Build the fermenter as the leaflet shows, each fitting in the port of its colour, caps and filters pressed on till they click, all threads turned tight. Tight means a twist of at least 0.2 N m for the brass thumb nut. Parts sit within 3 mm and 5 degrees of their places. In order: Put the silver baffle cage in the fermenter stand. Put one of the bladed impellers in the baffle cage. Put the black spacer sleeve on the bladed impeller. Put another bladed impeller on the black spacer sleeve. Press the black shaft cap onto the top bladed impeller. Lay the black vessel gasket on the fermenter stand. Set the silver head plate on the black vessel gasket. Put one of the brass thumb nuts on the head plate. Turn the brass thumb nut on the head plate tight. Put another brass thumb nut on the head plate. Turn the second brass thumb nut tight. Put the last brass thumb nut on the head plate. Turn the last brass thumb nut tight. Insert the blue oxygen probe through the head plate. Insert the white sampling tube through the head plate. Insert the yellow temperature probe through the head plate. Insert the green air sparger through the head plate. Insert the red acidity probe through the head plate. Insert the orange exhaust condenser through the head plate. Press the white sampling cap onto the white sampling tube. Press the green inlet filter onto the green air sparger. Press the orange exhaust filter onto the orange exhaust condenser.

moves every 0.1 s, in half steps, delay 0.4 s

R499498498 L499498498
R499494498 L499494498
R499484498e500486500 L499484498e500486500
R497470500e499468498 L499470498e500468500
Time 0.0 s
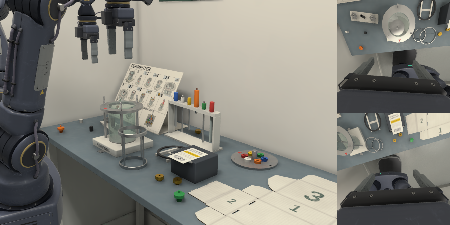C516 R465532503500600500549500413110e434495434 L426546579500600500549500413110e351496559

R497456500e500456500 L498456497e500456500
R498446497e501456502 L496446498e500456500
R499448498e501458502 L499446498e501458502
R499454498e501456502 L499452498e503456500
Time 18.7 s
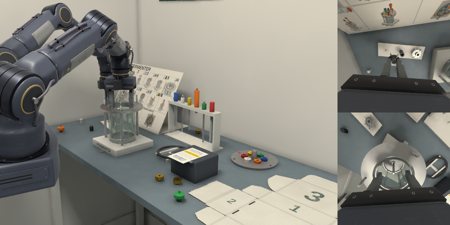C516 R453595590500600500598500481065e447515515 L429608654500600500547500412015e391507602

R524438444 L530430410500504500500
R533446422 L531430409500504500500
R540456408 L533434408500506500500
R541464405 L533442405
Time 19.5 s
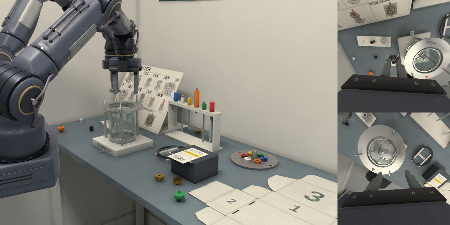C516 R461575573500600500598500481065e453496499 L442580617500600501541501409015e388480580

R541496399 L521536436500504500500
R543498398 L511556460
R543498401 L504558482500502500500
R543500401 L501548494
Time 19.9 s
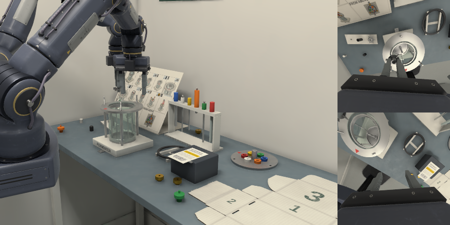C516 R470572552500600500598500481065e459486481 L450575597500600500539500408015e387475572

R536502413 L497532500
R532506424 L497520500
R520514449
R509520471
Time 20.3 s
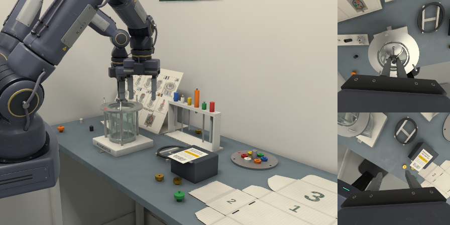C516 R479571531500600500598500481065e461480464 L453586590500600500537500407015e394477572

R503520490
R499514496
R499506498 L499498498
hold
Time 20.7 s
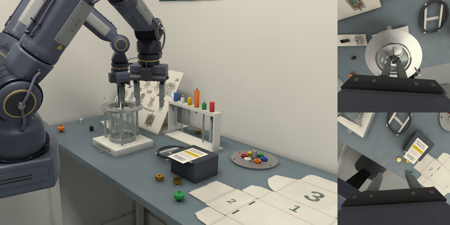C516 R485574518500600500598500481065e461477453 L452590590500600500537500407015e396479573

hold
hold
hold
hold
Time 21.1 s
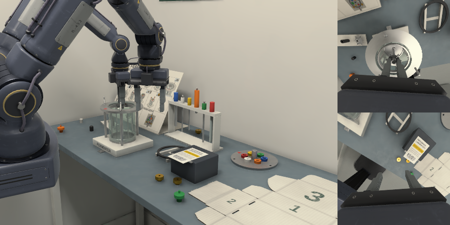C516 R485576517500600500598500481065e461478453 L453590590500600500537500407015e396479573

R498500501 L497500500
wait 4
L500500500
L500502500
L499506498
L499506498
L499508498
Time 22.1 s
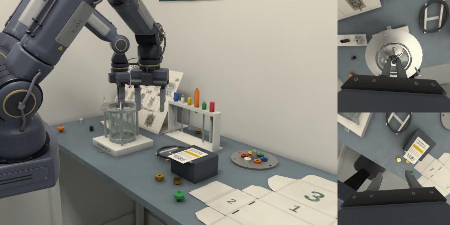C516 R485576517500600500598500481065e462478454 L452590590500600500537500407015e396479573

L499508498
L497508500
L497506500
L499506498
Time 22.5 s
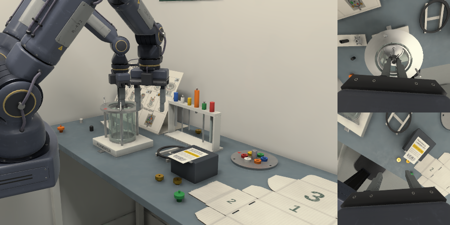C516 R485576517500600500598500481065e462478454 L453591590500600500537500407015e397480573

L499506498
hold
hold
hold
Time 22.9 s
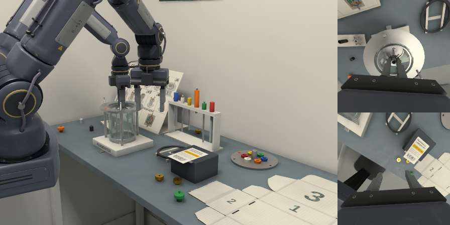C516 R485576517500600500598500481065e462478454 L452593590500600500537500407015e398480573

L499518498
L499540498
L499558498
L499562498
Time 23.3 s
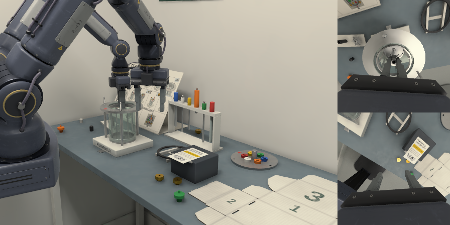C516 R485576517500600500598500481065e462478454 L452594590500600500537500407015e398481574

L499552498
L499536498
L500522500
L499514498500500500510
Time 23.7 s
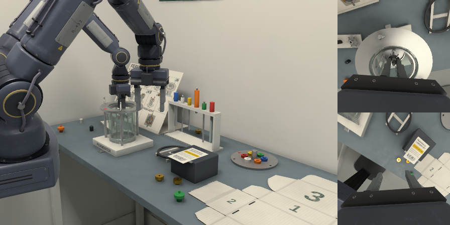C516 R485576517500600500598500481065e462478454 L452603590500600500537500407015e402484575

L499506498500500500509
hold
hold
L497494500
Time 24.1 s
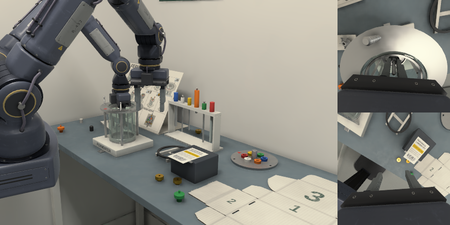C516 R485576517500600500598500481065e462478454 L452611590500600500537500407015e407489577

L497474500
L499448498
L499420498
L499404498
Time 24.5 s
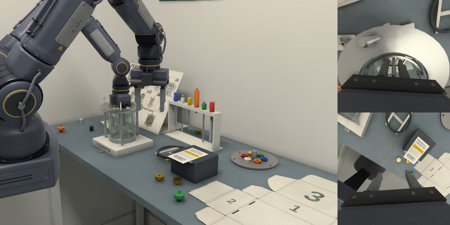C516 R485576517500600500598500481065e462478454 L453611590500600500537500407024e408490577

L498408501
L496420508
L488438528500498500500
L483448552500496500503
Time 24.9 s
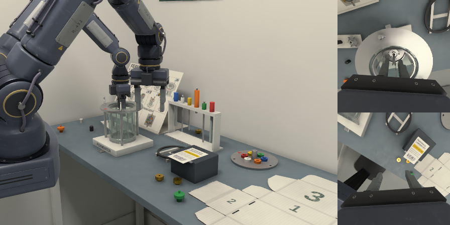C516 R485576517500600500598500481065e462478454 L452599590500600500537500407024e402484575

L474458575500494500500
L471472584
L468498589500496500500
L467524592500494500500
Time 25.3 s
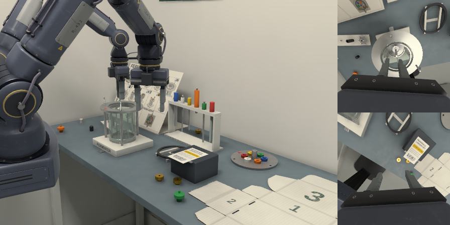C516 R485576517500600500598500481065e462478454 L451583594500600500538500407024e393477573

L469544588500494500500
L471556584502494499500
L472560578502494499500
L474562577
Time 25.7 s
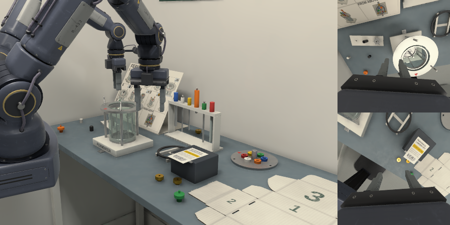C516 R485576517500600500598500481065e462478454 L445580612500600500541500409027e388478577

L473564580500496500500
L474562575502496499500
L474560567502496499500
L479556557502496499500
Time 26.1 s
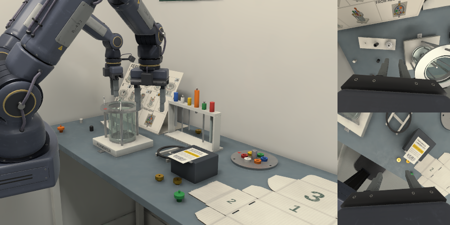C516 R485576517500600500598500481065e462478454 L439592630500600500545500411027e391486586

L488544535
L493534517501498502500
L496522505501498502500
L498514501
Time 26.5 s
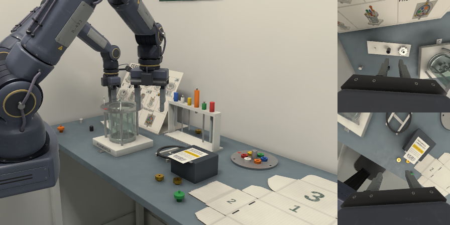C516 R485576518500600500598500481065e462478454 L434606646500600500547499412027e393499596

L499506498
hold
hold
hold
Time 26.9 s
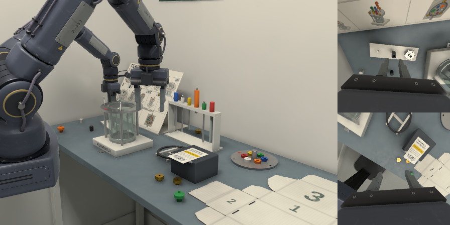C516 R485576517500600500598500481065e462478454 L433613650500600500548500413027e394506600

hold
hold
L502496496
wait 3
L498522497
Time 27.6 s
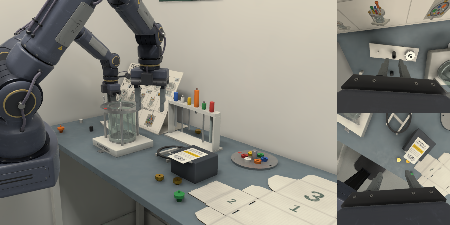C516 R485576518500600500598500481065e462478454 L433613650500600500549500413027e394507601

L498544497
R499500498 L498552497
L499546498
L499532498
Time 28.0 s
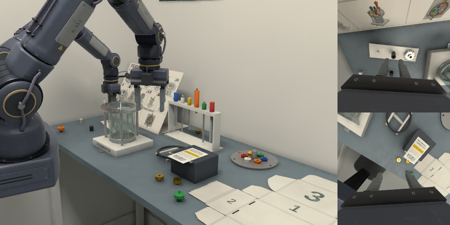C516 R485576517500600500598500481065e462478454 L434613649500600500549500413027e394507600

L499518498
L499506498
hold
hold
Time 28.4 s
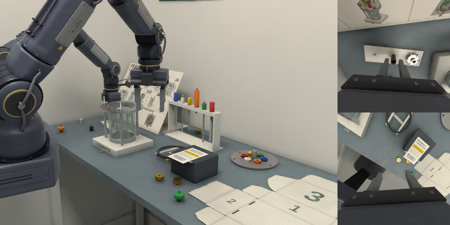C516 R485577518500600500598500481065e462478454 L433624649500600500549500413027e396513603

L499496498502500499473
hold
hold
hold
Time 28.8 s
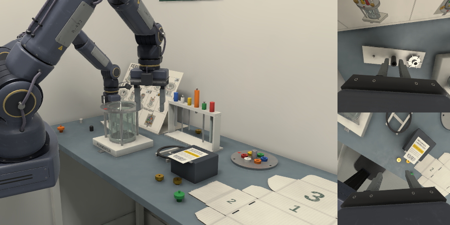C516 R485577518500600500598500481065e462478454 L433626649500600500549500413027e397515603

L500494497
L500472497
L500444497
L502418486500502500500
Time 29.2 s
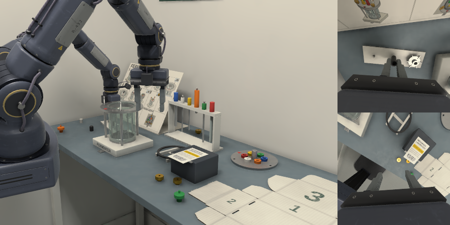C516 R485577518500600500598500481065e462478454 L433626649500600501549500413015e397514603

L507406468
L516404447500504500500
L522414431500506500500
L524424419498506501500
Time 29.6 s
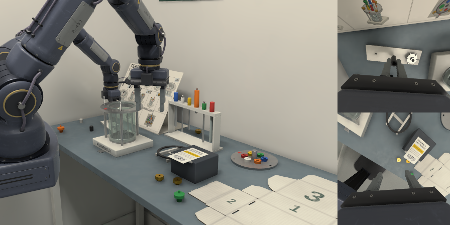C516 R485577518500600500598500481065e462478454 L433618649500600501548500413015e396510602

L525426418498504501500
L525426418498504501500
L526426415500504500500
L526430415500504500500
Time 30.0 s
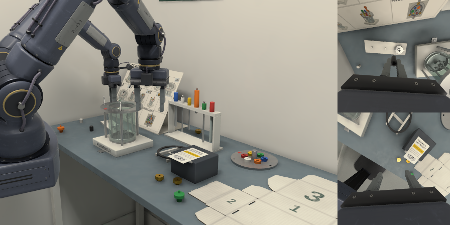C516 R485577517500600500598500481065e462478454 L437600638501600501545500411015e393495594

L526434413500506500500
L527442410
L529454406498504501500
L529476403498504501500
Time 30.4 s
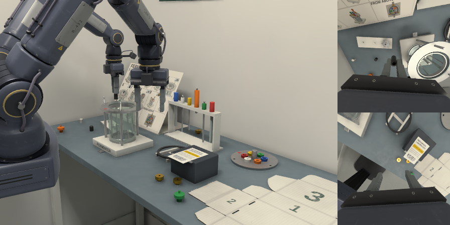C516 R485577517500600500598500481065e462478454 L443584620500600501543501410015e390483583

L528504412499504498500
L519536437499504498500
L509556464500504500500
L503558483
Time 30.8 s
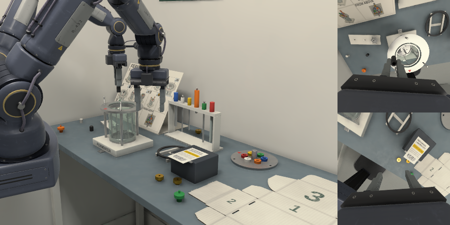C516 R485577517500600500598500481065e462478454 L449574602500600501540500408015e387475574

L501548494
L497532500
L497518500
hold
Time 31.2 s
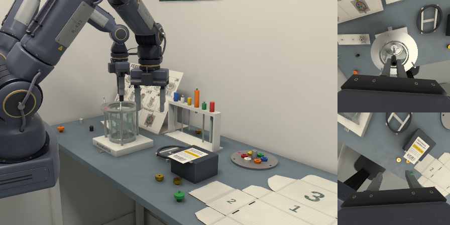C516 R485577517500600500598500481065e462478454 L452582590500600500537500407015e392476571

hold
hold
hold
hold
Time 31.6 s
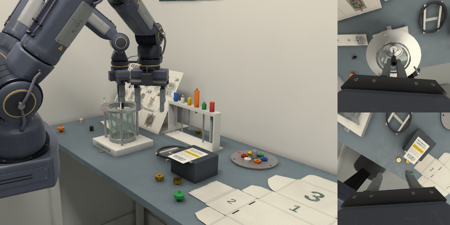C516 R485577517500600500598500481065e462478454 L452588590500600500537500407015e395478572

L498500501
hold
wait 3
L499500498
L498504497
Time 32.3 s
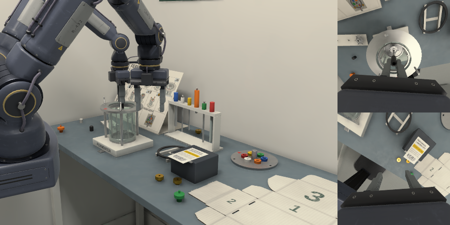C516 R485577517500600500598500481065e462478454 L452588590500600500537500407015e396478572

L498508497
L499510498
L499510498
L499510498
L499510498
L499508498
